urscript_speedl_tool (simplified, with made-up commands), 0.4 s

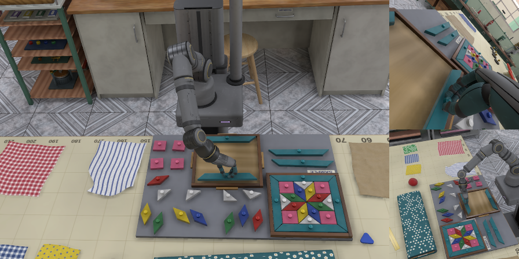R 36 1215 973, 0 100 0, 98 0 -18, 7, tips 12 28 105, 20 48 106, 5 47 106. Base. Camera 1270, -5 71 70, 100 7 0

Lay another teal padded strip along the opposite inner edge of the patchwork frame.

speedl(in_tool([-0.014, 0.001, 0.028, 0.00, 0.00, 0.00]), a=5)
rq_move(255)
set_thumb([-0.005, -0.001, 0.000])
set_index([0.000, 0.000, 0.000])
set_middle([0.000, -0.004, -0.002])
set_base([0.000, 0.000, 0.000])
